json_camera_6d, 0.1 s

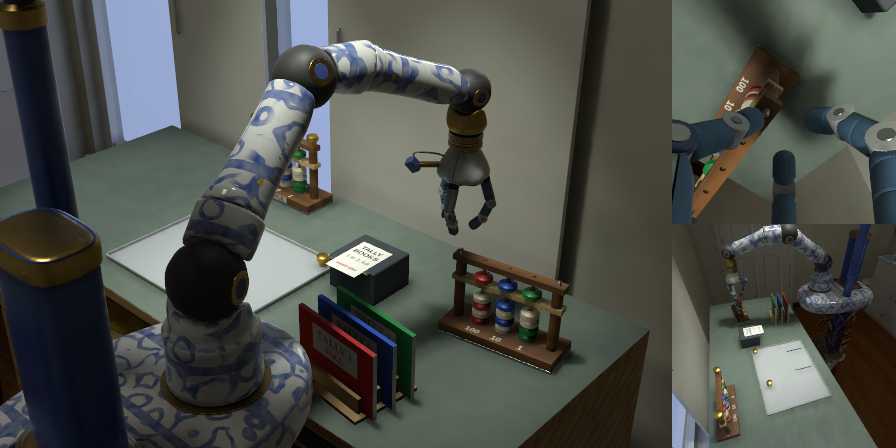R 224 -4 1685, 0 87 49, 51 -42 75, 33, tips 0 -25 146, 22 13 146, -21 12 146. Base. Camera 1029, -1 -87 -49
{"arm": {"position": [0.224, -0.004, 1.685], "rotation": [-0.858, -0.248, 0.450, 0.514, -0.421, 0.747], "gripper": 0.033, "thumb": [0.000, -0.025, 0.146], "index": [0.022, 0.013, 0.146], "middle": [-0.021, 0.012, 0.146]}, "base": [0.000, 0.000, 0.000]}

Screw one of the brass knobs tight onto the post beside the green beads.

{"arm": {"position": [0.170, -0.013, 1.726], "rotation": [-0.889, -0.223, 0.401, 0.459, -0.432, 0.776], "gripper": 0.036, "thumb": [0.000, -0.026, 0.147], "index": [0.023, 0.013, 0.147], "middle": [-0.022, 0.013, 0.147]}, "base": [0.000, 0.000, 0.000]}
